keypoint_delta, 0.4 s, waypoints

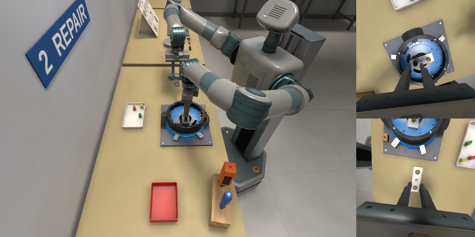R 14 701 972, 0 100 0, -100 0 -4, 28. L 66 712 695, 0 100 0, 17 0 99, 30. Base. Camera 839, 2 74 67, 100 -3 0

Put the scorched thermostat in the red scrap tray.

R500500500472500499528500501 L499543500500500500501500500 B500500500
